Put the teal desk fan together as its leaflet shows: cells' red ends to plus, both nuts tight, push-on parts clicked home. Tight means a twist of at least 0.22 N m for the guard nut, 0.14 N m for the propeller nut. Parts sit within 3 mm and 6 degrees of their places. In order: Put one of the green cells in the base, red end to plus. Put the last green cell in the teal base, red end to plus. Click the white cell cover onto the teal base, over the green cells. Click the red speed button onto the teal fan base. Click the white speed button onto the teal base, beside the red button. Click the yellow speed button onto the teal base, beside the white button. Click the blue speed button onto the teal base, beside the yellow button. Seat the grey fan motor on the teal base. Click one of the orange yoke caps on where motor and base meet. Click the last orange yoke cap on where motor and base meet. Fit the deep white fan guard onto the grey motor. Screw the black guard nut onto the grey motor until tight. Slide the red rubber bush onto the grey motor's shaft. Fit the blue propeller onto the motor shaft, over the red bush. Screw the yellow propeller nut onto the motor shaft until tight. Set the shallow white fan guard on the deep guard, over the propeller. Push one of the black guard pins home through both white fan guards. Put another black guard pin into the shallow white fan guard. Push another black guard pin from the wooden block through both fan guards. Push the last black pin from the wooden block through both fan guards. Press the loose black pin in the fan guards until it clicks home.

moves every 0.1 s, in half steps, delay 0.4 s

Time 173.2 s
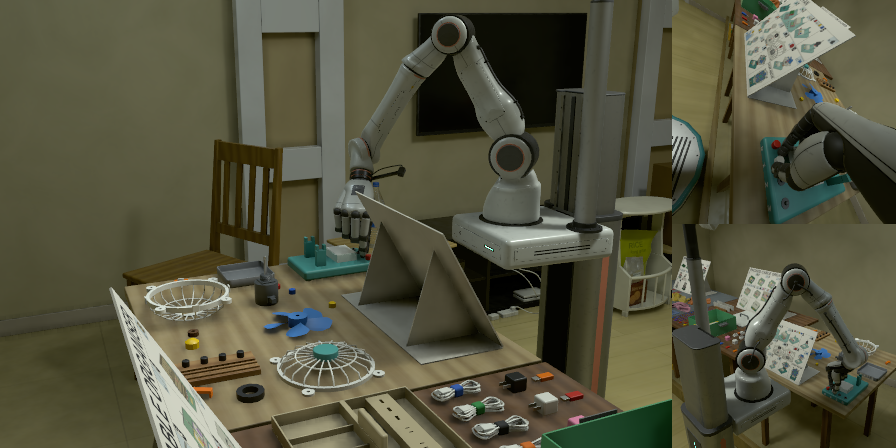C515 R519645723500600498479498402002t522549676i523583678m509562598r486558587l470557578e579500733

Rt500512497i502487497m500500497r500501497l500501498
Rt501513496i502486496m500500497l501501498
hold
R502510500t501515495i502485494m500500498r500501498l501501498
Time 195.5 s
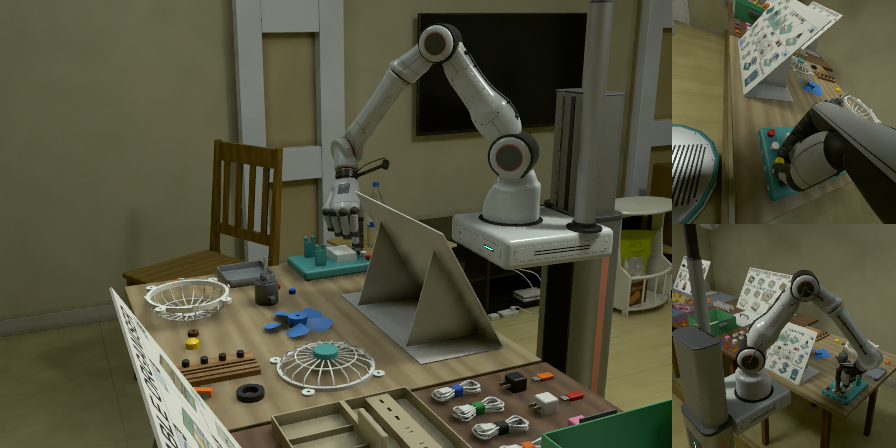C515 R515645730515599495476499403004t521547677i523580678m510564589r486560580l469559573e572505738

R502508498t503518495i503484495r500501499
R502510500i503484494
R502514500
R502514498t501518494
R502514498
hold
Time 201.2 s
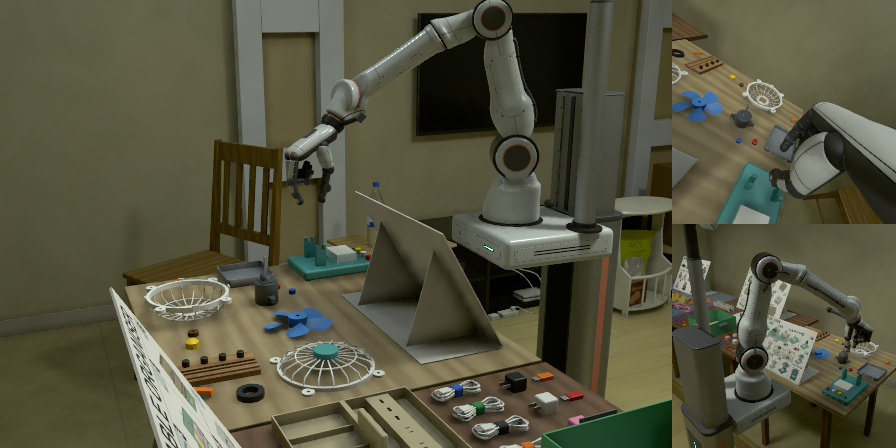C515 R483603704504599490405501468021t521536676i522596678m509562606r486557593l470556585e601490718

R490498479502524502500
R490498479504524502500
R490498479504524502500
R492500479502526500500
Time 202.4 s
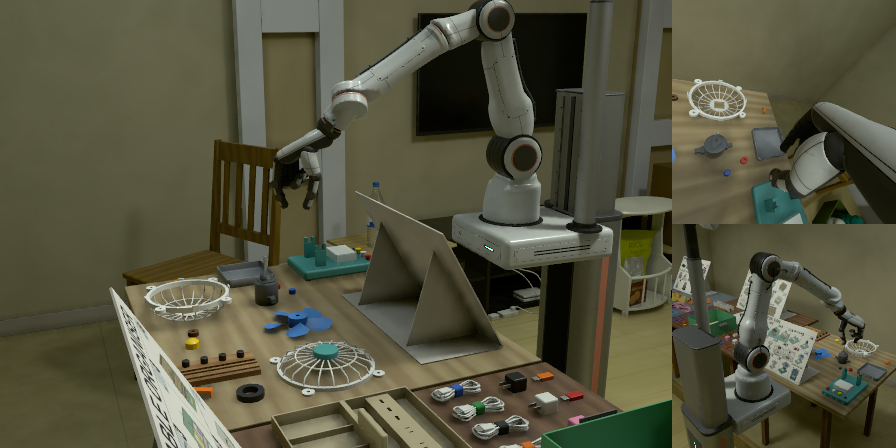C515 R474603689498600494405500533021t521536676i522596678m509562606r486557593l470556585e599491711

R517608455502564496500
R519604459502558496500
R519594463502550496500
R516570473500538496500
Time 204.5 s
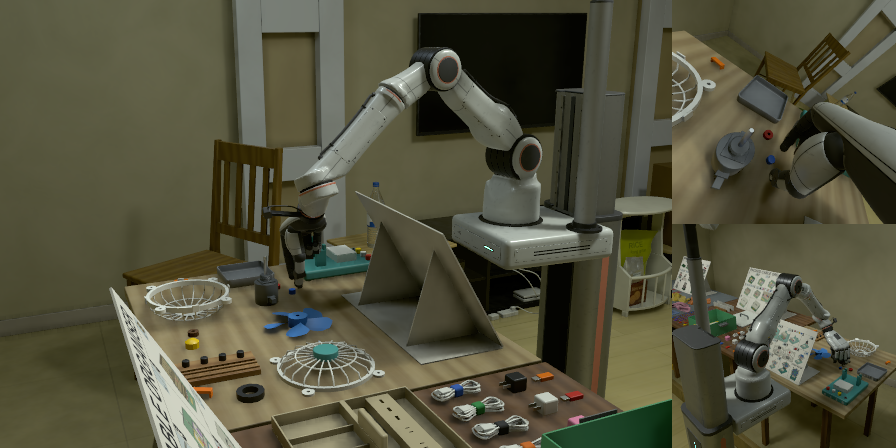C515 R473649670501600501469499595021t521536676i522596678m509562606r486557593l470556585e559522681

hold
R502500502
hold
hold
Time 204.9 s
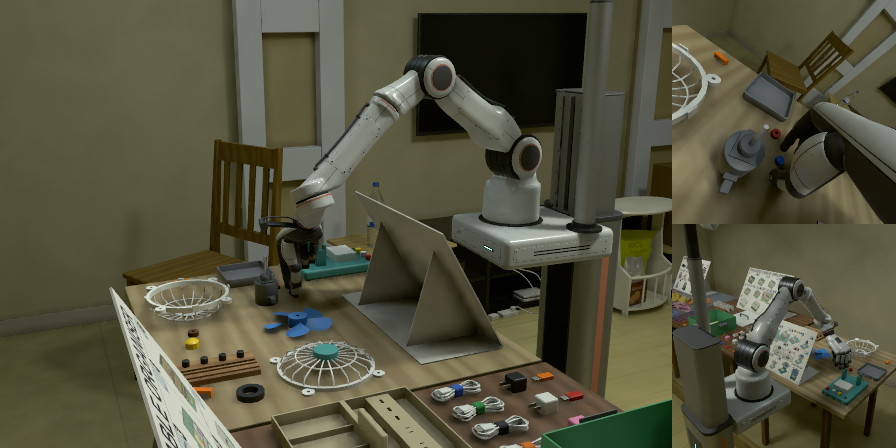C515 R472653670500600501469499595021t521536676i522596678m509562606r486557593l470556585e558524680

hold
hold
R502502502
hold
Rt500500501
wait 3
R502504502
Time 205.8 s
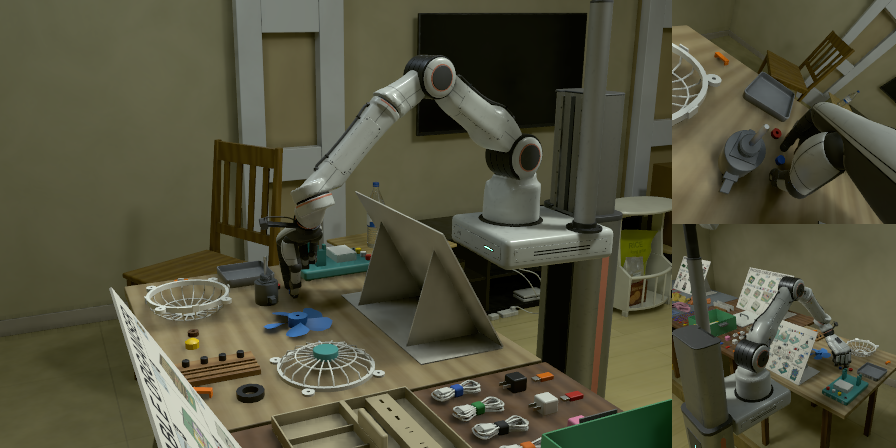C515 R472653670500600501469499595021t521537677i522596678m509562606r486557593l470556585e558524680

Rt500499500
R502500504
R504498504
R504500506
R504500506
Rt500500499
hold
Rt500504499i500498500
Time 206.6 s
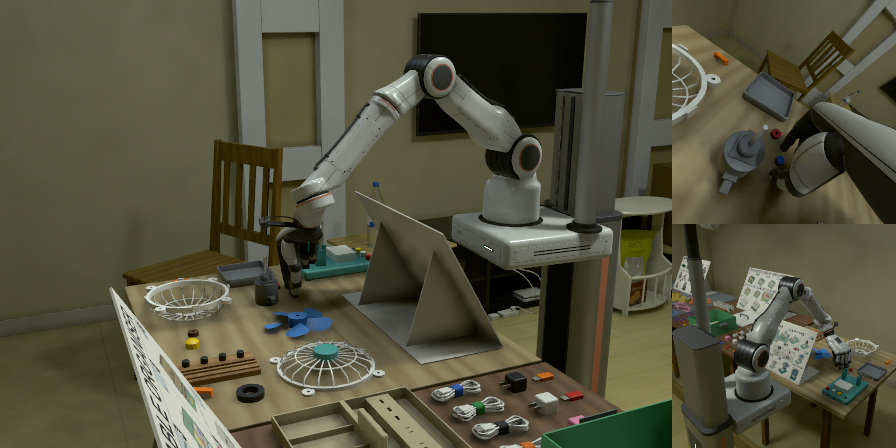C515 R472653670500600501469499595022t521536677i522596678m509562606r486557593l470556585e558524681

R502500502t500504500i500496500
hold
Rt500503500i500496500
Rt500504500i500496500
Ri500496500
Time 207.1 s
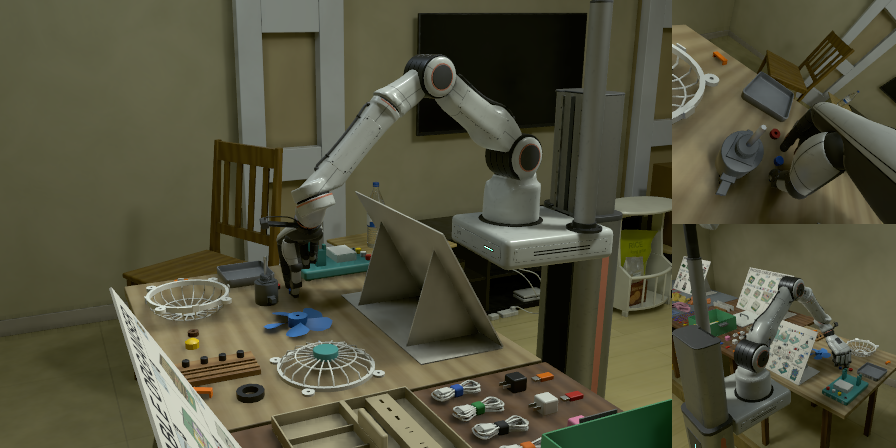C515 R472653671500600501469499595021t522536676i522596678m509562606r486557593l470556585e558523681

Rt500504500i500495500
Rt500505500i500495500
Ri500495500
Rt499505500i500495500
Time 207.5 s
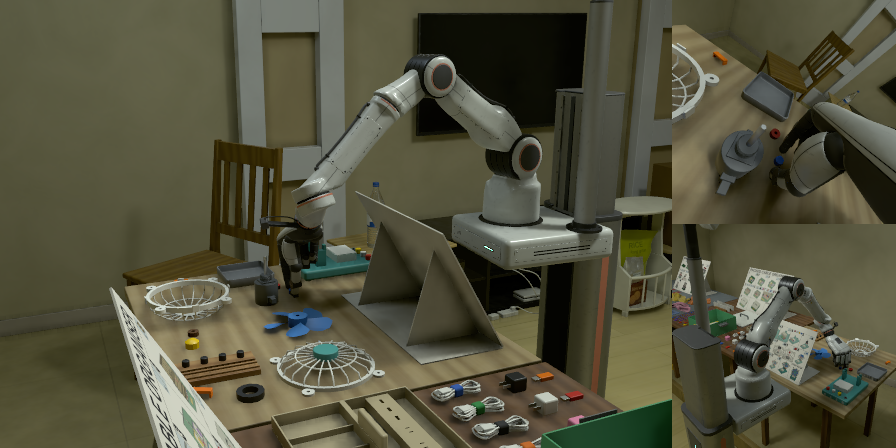C515 R472653671500600501469499595016t522539677i522591678m509562605r486557593l470556585e558523681

Rt499505500i500495500
Rt500505500i501495500
Rt500506500
Rt500505499i500496499m500500499l500500499
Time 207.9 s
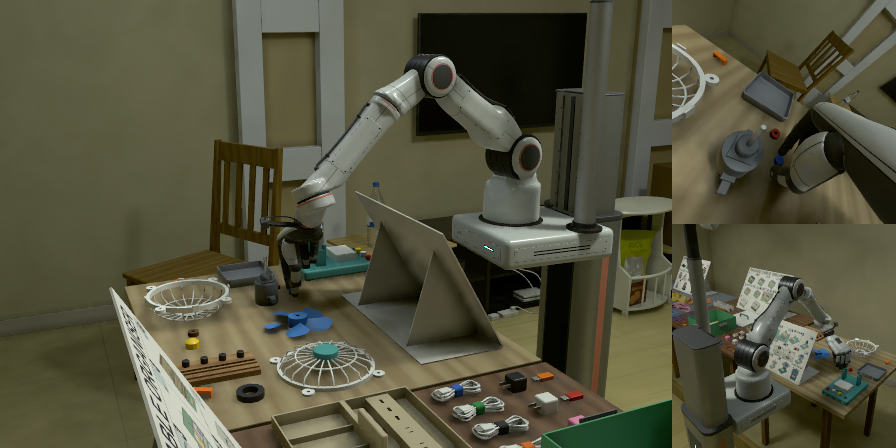C515 R472653671500600501469499595009t522543677i522585678m509562606r486557593l470556585e558523681

Rt501508497i501493497m500500496r499500497l501500497
Rt501511496i502490496m500499495r499500496l501501496
Rm500500495r500500496l501501496
Rt501511497m500500495r500500496l501501496
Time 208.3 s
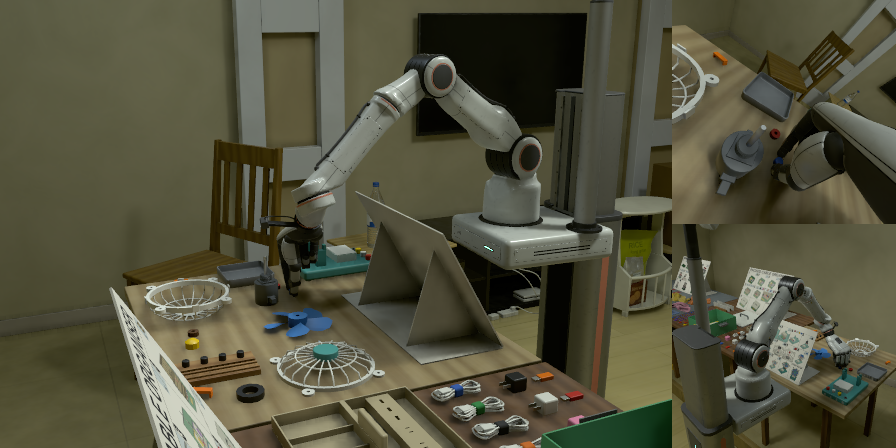C515 R472653671500600501469499595004t521546678i523581679m509562605r486557593l470556585e558523681

Ri501490497m500500495r500501496l501501497
Rm500500496r500501496l500501497
Rm500500496r500501496l500501497
R502498502m500500496r500501496l500501497
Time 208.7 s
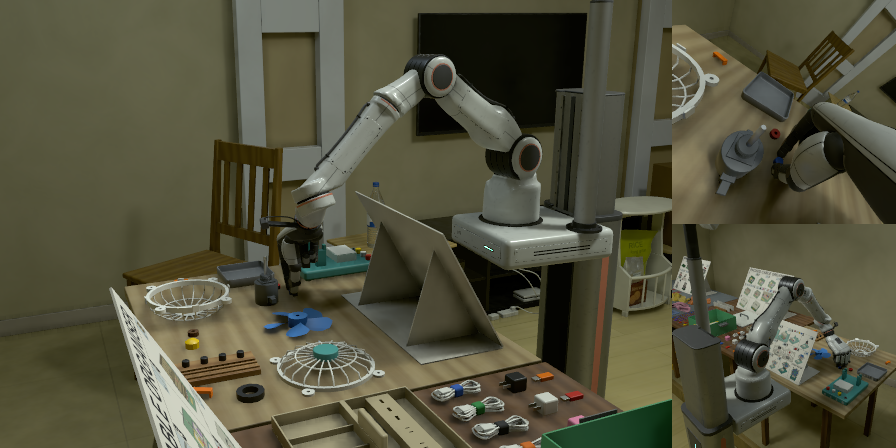C515 R472653671500600501469499595002t522547677i523580678m509561600r486557589l470557580e558523681

R502492502m500500496r500501496l500501497
R504480504500498500500t501511497m500501496l500501497
R507464513500490500500r499501497
R514452523500482500500
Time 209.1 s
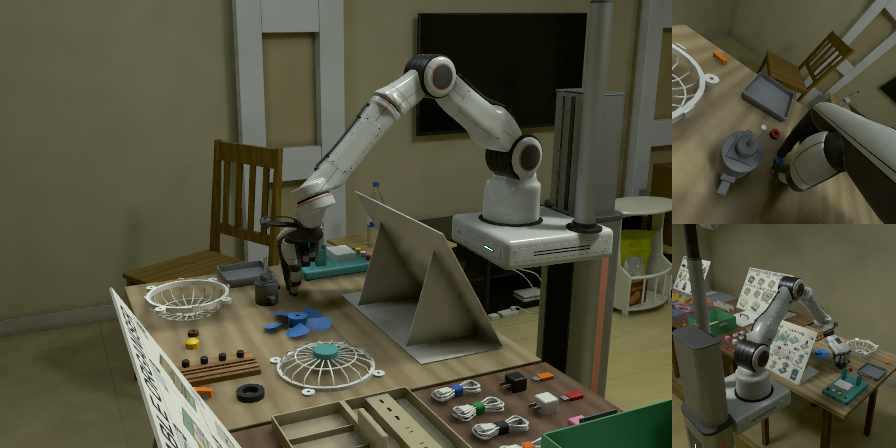C515 R472653671500600501469499595003t522547677i523580678m509562595r486558585l470558577e558523681

R518438531500476500500m500501499r499502499l500500499
R521426538500470500500
R525424540500468500500
R525426540502470500500
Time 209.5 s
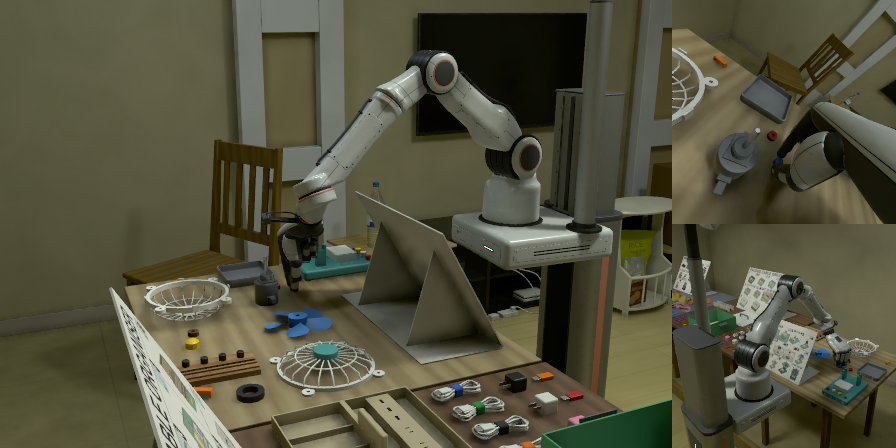C515 R473648673500600501464499593003t522547677i523580678m509563590r486559580l469559573e562517684

R523426540502470500500
R525428542500468500500
R526432550500464500500
R528438558500460498500
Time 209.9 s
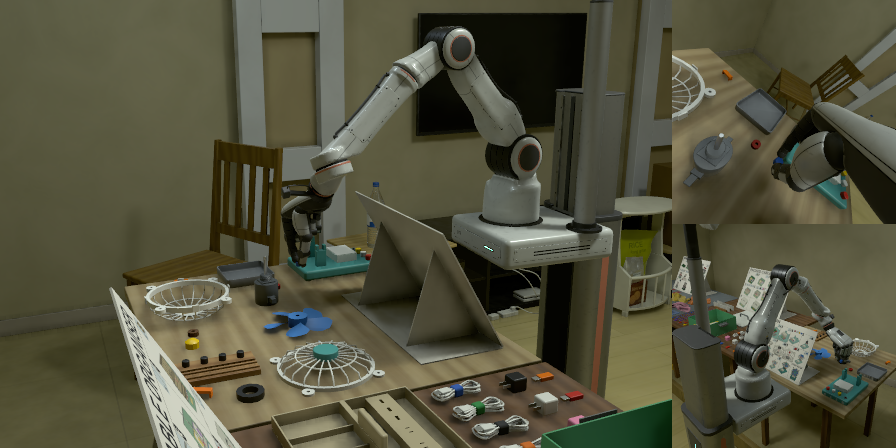C515 R477635679499600501447499585003t522547677i523580678m509564590r485561580l469559572e572506691

R527452566500454498500
R529466572500450500500
R529480570500454502500
R525492564500462500500
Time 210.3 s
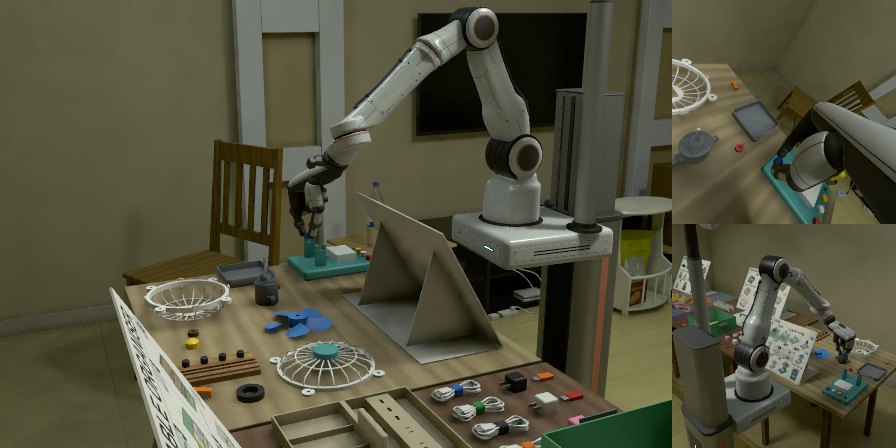C515 R482619689499600501427499568003t522547677i523580678m509564589r485561580l469559572e589495703

R524498558500468500500
R522498548500476500500
R523498542500484500500
R523500538500486500500
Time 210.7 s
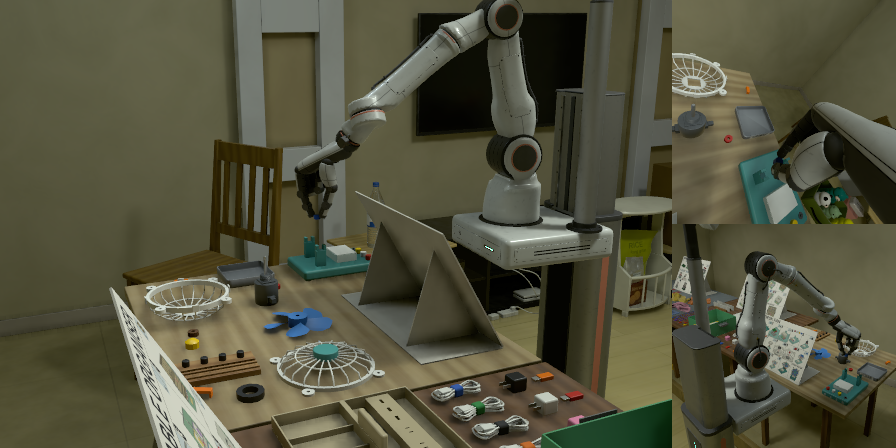C515 R489611705499600500406499535003t522547677i523580678m509564589r485561580l469559572e608489714

R523500538500488500500
R523498538500490500500
R525498536500492500500
R528500534500492498500
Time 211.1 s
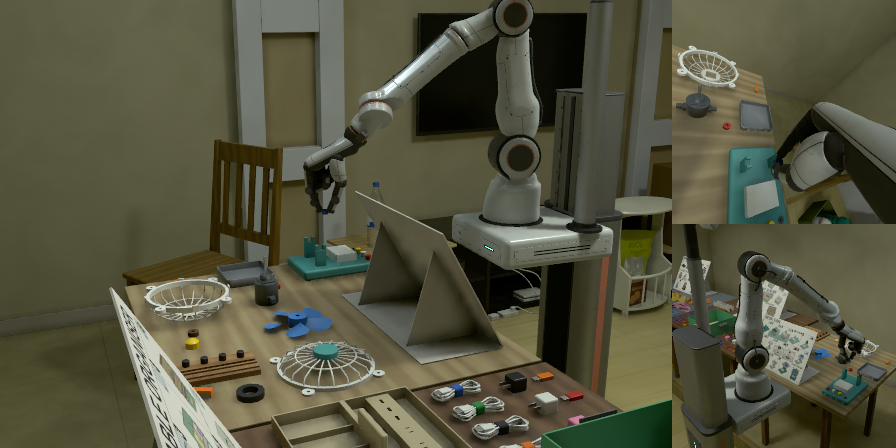C515 R493611715499600500402499518003t522547677i523580678m509564589r485561580l469559572e614489716

R531504536500494498500
R537508543500494498500
R541514547500494500500
R537526543500494500500
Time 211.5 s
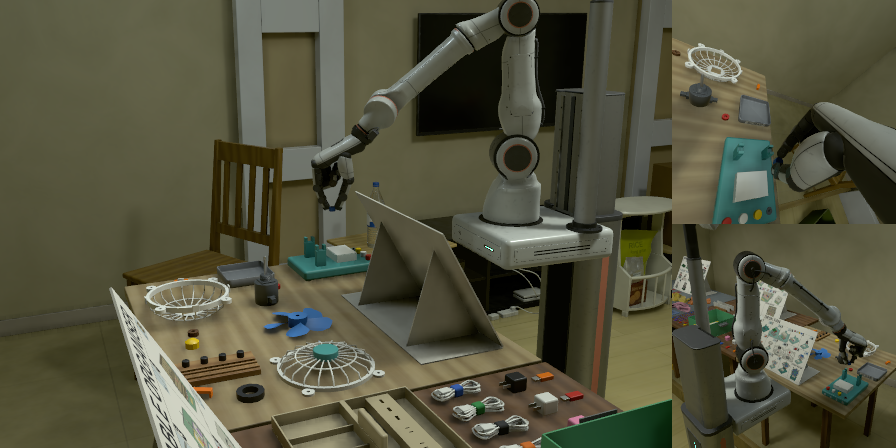C515 R498611723498600499401498511003t522547677i523580678m509564589r485561580l469559572e618489716

R529538536
R526548532502496498500
R518550521
R509550511500498500500
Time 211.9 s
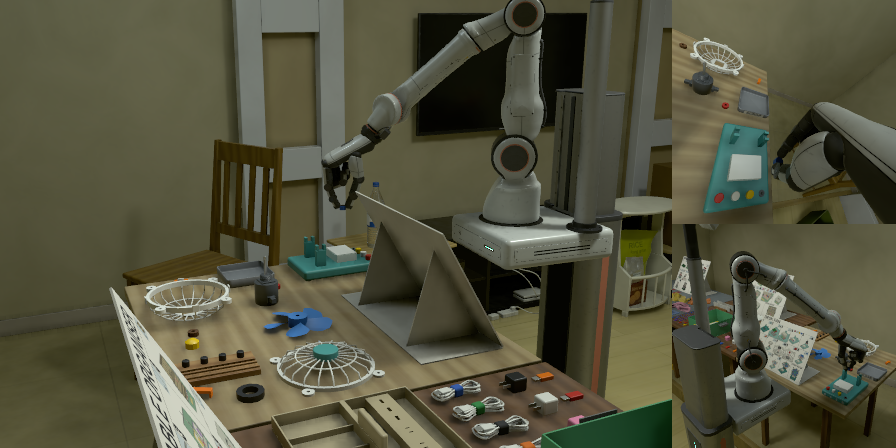C515 R505613731499600499400499507003t522547677i523580678m509564589r485561580l469559572e622489715

R506548506
R506548504
R504546502
R500546502
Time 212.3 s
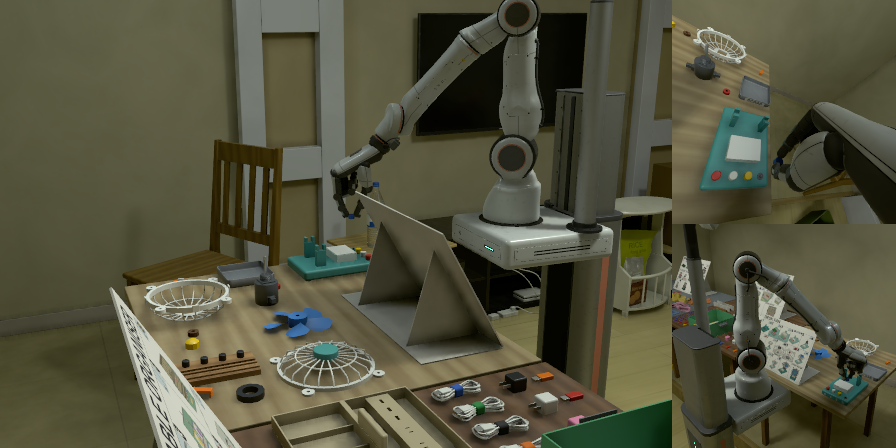C515 R511623738499600499400499504003t522547677i523580678m509564589r485561580l469559572e615489717

R500540502
R500532500
R500520500502500502500
R502508500
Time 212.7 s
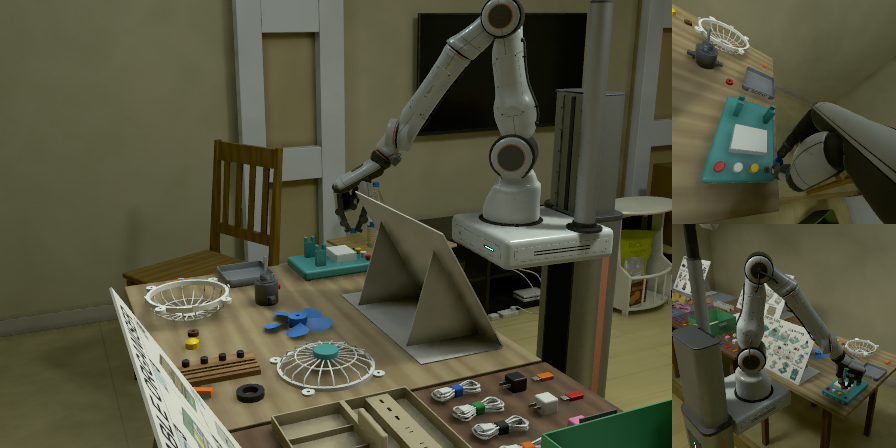C515 R512634738500600499400500504003t522547677i523580678m509564589r485561580l469559572e605490721

hold
hold
R500498500
hold
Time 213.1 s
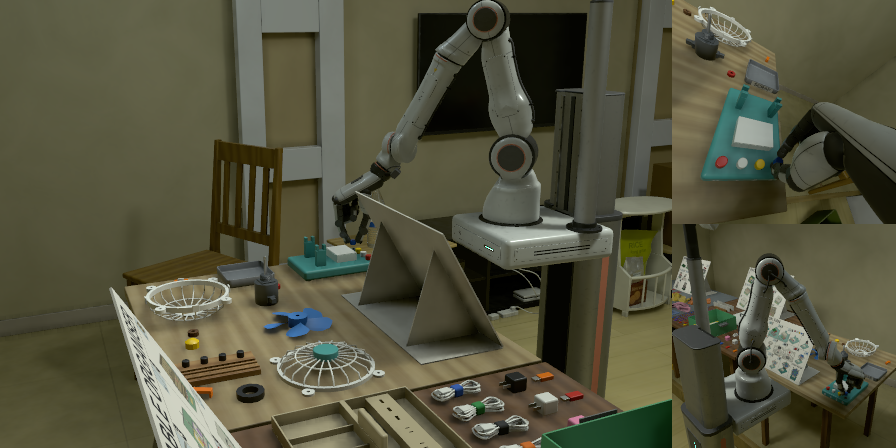C515 R511641739499600499400499504003t522547677i523580678m509564589r485561580l469559572e600491723

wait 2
R502506502
R502512502t502511497
hold
R502502500
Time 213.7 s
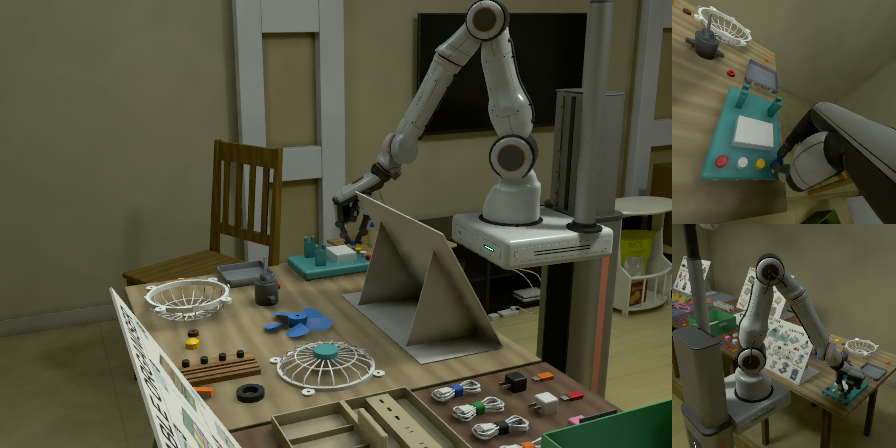C515 R512641739499600499400499504003t522547677i523580678m509564589r485561580l469559572e600491723

hold
hold
hold
R502502500
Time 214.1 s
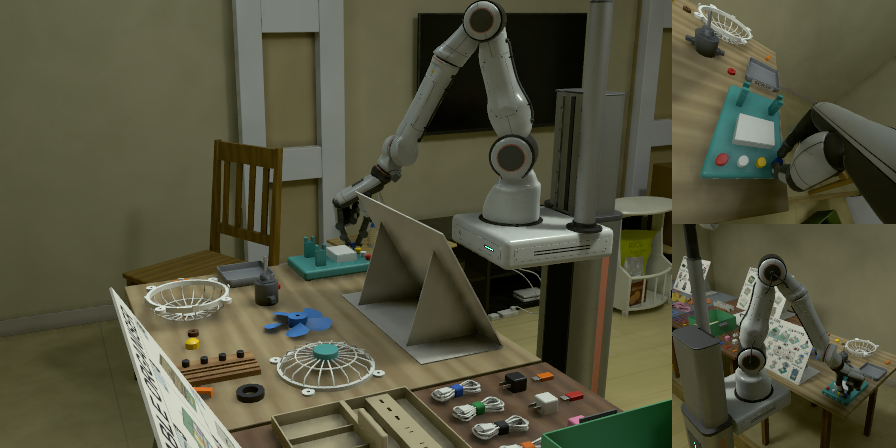C515 R512643739499600499400499504003t522547677i523580678m509564589r485561580l469559572e598491724

R502504500
R502506500
R500506500
R500504500
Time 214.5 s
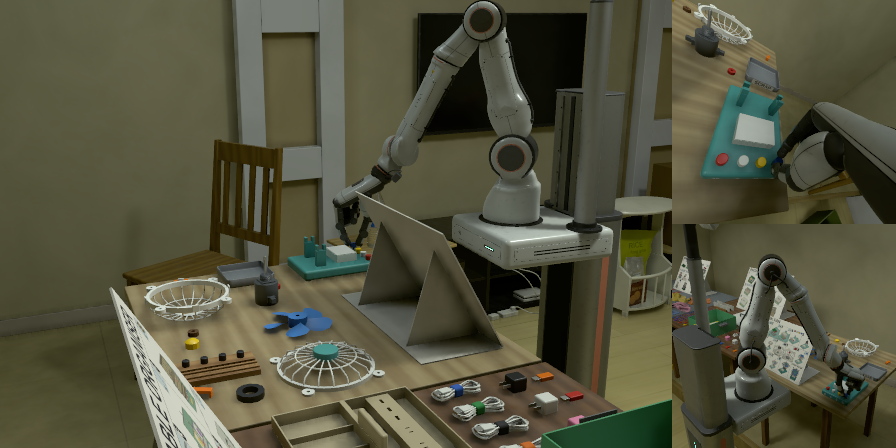C515 R512643739499600499400499504003t522547677i523580678m509564589r485561580l469559572e598491724

R500502500
hold
hold
hold
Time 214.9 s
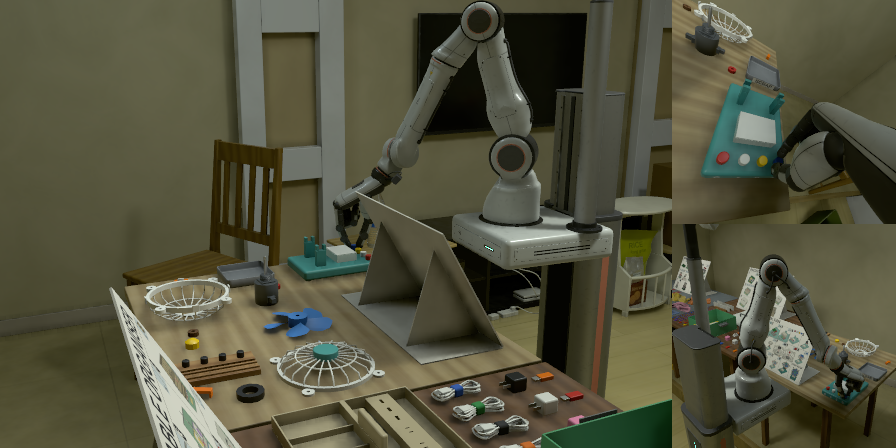C515 R512644739499600499400499504003t522547677i523580678m509564589r485561580l469559572e597492724

R502502500t502516496i502486495
R500504500t502518495i503483494
R500508500
R500510500
R502512500
R500514500
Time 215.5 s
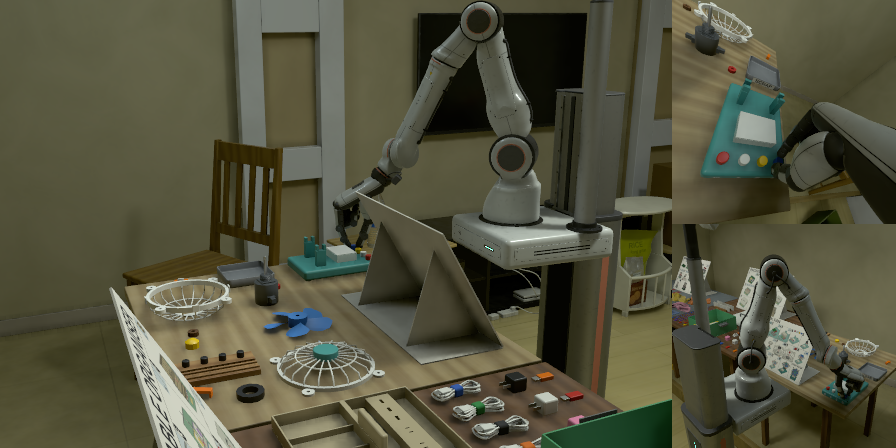C515 R512644739499600499400499504003t522548677i523580678m509564589r485561580l469559572e596492724

R500514500
R502516500
hold
hold
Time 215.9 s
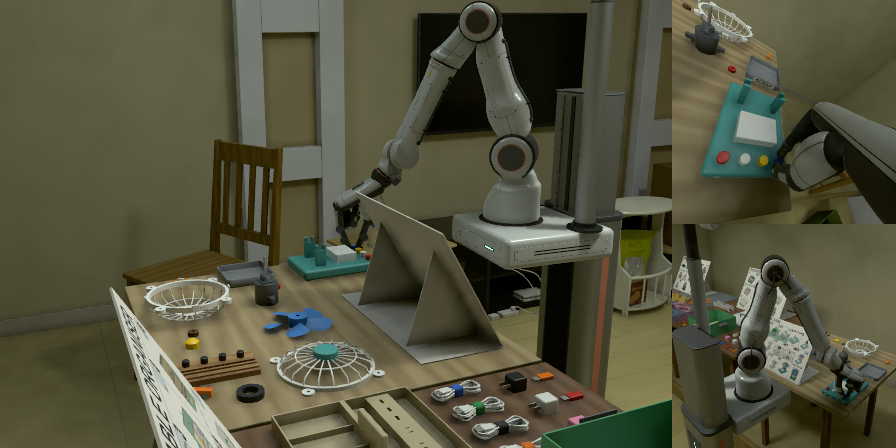C515 R512645739499600499400499504003t522547677i523580678m509564589r485561580l469559572e595492725

hold
R502510500
R502504500
R502498500
R500494500
